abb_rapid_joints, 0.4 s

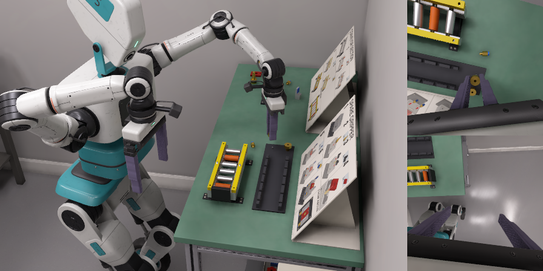R joints -11 135 33 94 -44 99 -154, 381 -336 1145, 0 0 -100, 0 -100 0, 128. L joints 118 36 -124 83 -65 78 70, 530 239 923, 0 0 -100, -53 85 0, 24. Torso joints 298. Base. Camera 948 -1203 1956, -35 74 -57, 92 40 -5
T_ROB_R: MoveAbsJ [-11.2,135.0,32.7,94.2,-44.2,99.2,-154.0], vmax, fine, tool0;
T_ROB_R: g_MoveTo 128.0;
T_ROB_L: MoveAbsJ [118.4,35.5,-123.7,83.2,-65.0,77.5,70.4], vmax, fine, tool0;
T_ROB_L: g_MoveTo 24.0;
Set_torso [298.2];
Set_base [0.0,0.0,0.0];

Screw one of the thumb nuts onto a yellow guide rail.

T_ROB_R: MoveAbsJ [-11.2,135.0,32.7,94.0,-44.2,99.3,-154.1], vmax, fine, tool0;
T_ROB_L: MoveAbsJ [126.0,29.9,-123.8,89.4,-58.5,78.6,100.6], vmax, fine, tool0;
T_ROB_L: g_MoveTo 0.0;
